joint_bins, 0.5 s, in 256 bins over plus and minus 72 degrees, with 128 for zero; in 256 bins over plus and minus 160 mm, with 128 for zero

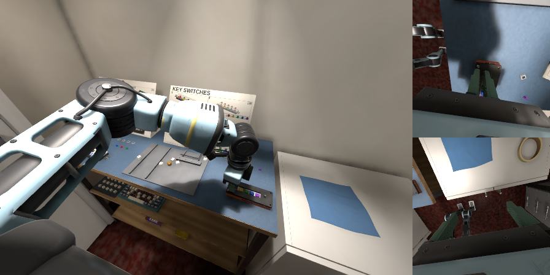R joints -4 114 41 115 -68 89 -141, 415 -378 200, 0 0 -100, 0 -100 0, 110. L joints 129 13 -112 92 103 -71 154, 496 28 43, 0 0 -100, 98 -17 0, 9. Torso joints 410. Base. Camera 194 27 471, 76 25 -60, 32 -95 0

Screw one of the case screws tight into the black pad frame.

130 128 129 128 129 129 128 255 128 127 130 126 128 126 93 23 124 128 128 128
